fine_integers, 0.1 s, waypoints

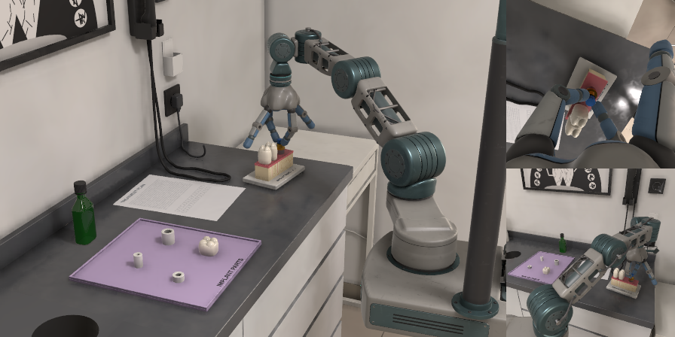R 513 -407 107, 0 0 -100, -85 52 0, 14, tips 0 -16 157, 120 0 142, 0 16 158, -120 0 142. Camera -52 1443 837, 30 -87 -39, -95 -33 -1
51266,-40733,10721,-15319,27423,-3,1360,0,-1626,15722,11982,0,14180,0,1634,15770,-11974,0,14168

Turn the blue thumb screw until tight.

51243,-40665,10768,-619,31417,19,0,0,-1196,15553,11194,0,14714,0,960,15503,-11264,0,14735
